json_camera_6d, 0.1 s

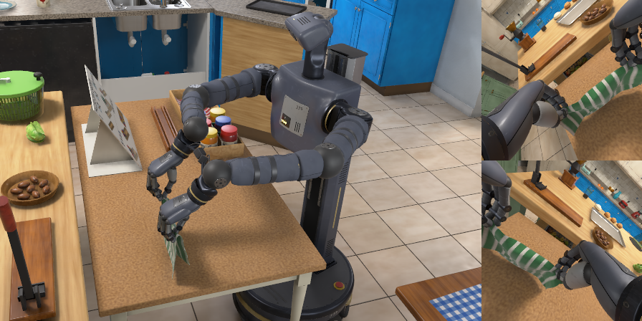R -230 103 1509, -5 89 46, -93 13 -34, 0, tips 16 43 122, 22 56 126, 4 55 124, -13 51 122, -28 53 109. L -177 190 1366, -7 82 57, 98 -6 20, 0, tips 16 -45 122, 22 -57 125, 4 -55 124, -13 -53 122, -28 -54 109. Base. Camera 1035, 5 -85 -52
{"right": {"position": [-0.230, 0.103, 1.509], "rotation": [0.364, 0.445, -0.818, -0.930, 0.129, -0.344], "gripper": 0.000, "thumb": [0.016, 0.043, 0.122], "index": [0.022, 0.056, 0.126], "middle": [0.004, 0.055, 0.124], "ring": [-0.013, 0.051, 0.122], "little": [-0.028, 0.053, 0.109]}, "left": {"position": [-0.177, 0.190, 1.366], "rotation": [-0.195, -0.575, 0.795, 0.978, -0.056, 0.199], "gripper": 0.000, "thumb": [0.016, -0.045, 0.122], "index": [0.022, -0.057, 0.125], "middle": [0.004, -0.055, 0.124], "ring": [-0.013, -0.053, 0.122], "little": [-0.028, -0.054, 0.109]}, "base": [0.000, 0.000, 0.000]}

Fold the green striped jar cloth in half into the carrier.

{"right": {"position": [-0.223, 0.083, 1.518], "rotation": [0.384, 0.438, -0.812, -0.923, 0.149, -0.356], "gripper": 0.000, "thumb": [0.016, 0.050, 0.120], "index": [0.021, 0.047, 0.123], "middle": [0.004, 0.053, 0.124], "ring": [-0.013, 0.051, 0.122], "little": [-0.028, 0.053, 0.109]}, "left": {"position": [-0.166, 0.169, 1.378], "rotation": [-0.218, -0.573, 0.790, 0.973, -0.066, 0.221], "gripper": 0.000, "thumb": [0.017, -0.052, 0.119], "index": [0.020, -0.051, 0.122], "middle": [0.004, -0.055, 0.124], "ring": [-0.013, -0.054, 0.122], "little": [-0.028, -0.054, 0.109]}, "base": [0.000, 0.000, 0.000]}
